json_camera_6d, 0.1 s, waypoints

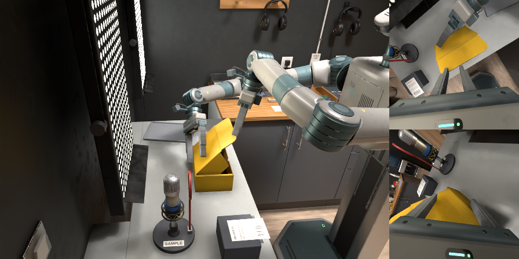R 6 110 1090, 5 95 -31, -43 30 85, 107. L 156 2 1012, -22 85 48, 32 -40 86, 34. Base. Camera 754, 1 -86 -51
{"right": {"position": [0.006, 0.110, 1.090], "rotation": [-0.902, -0.088, -0.423, -0.429, 0.304, 0.851], "gripper": 0.107}, "left": {"position": [0.156, 0.002, 1.012], "rotation": [-0.920, -0.344, 0.189, 0.325, -0.396, 0.859], "gripper": 0.034}, "base": [0.000, 0.000, 0.000]}

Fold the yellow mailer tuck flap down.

{"right": {"position": [0.007, 0.110, 1.089], "rotation": [-0.903, -0.084, -0.422, -0.426, 0.307, 0.851], "gripper": 0.107}, "left": {"position": [0.161, 0.019, 1.023], "rotation": [-0.905, -0.389, 0.171, 0.325, -0.377, 0.867], "gripper": 0.034}, "base": [0.000, 0.001, 0.000]}
